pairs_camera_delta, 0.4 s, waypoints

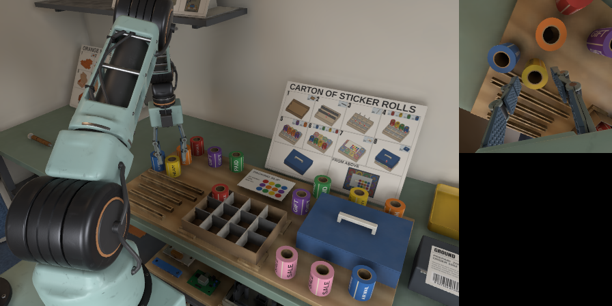R -186 8 1086, 3 85 53, 98 -13 16, 60. Base. Camera 664, -3 -85 -53

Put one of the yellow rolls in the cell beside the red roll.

position x=+0 y=+7 z=+5 rotation rx=+0.2 ry=+0.5 rz=+0.1 grip=-4 | base forward=+0 left=+0 turn_left=+0.0
